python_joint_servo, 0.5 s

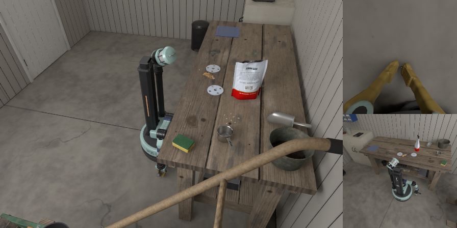R joints 90 72 94 0 15 -168, 58 -295 13, 0 0 -100, -98 21 0, 8. Torso joints 26. Camera 500 -1384 1771, -22 70 -68, 96 27 -3
arm.servo_j([1.578, 1.255, 1.637, -0.003, 0.254, -2.932])
arm.gripper.move(0.008)
torso.move(0.026)

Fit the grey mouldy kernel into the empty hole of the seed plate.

arm.servo_j([1.585, 1.268, 1.631, -0.002, 0.247, -2.940])
arm.gripper.move(0.005)
